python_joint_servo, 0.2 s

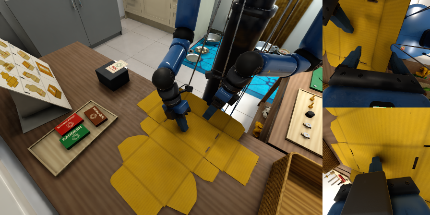R joints -19 -2 99 30 -84 22, 415 17 777, 3 53 -84, -3 -84 -54, 0. L joints -32 -24 130 1 -90 118, 303 72 818, 22 -16 -96, -97 4 -23, 81. Torso joints 661. Base. Camera 736 127 1308, -51 -36 -78, -60 80 2
right.servo_j([-0.333, -0.027, 1.724, 0.520, -1.473, 0.377])
right.gripper.move(0.000)
left.servo_j([-0.550, -0.410, 2.268, 0.025, -1.579, 2.064])
left.gripper.move(0.081)
torso.move(0.661)
base.move(0.000, 0.000, 0.000)

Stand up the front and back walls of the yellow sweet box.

right.servo_j([-0.337, -0.027, 1.711, 0.519, -1.478, 0.376])
left.servo_j([-0.430, -0.368, 2.281, 0.126, -1.602, 1.963])
left.gripper.move(0.080)
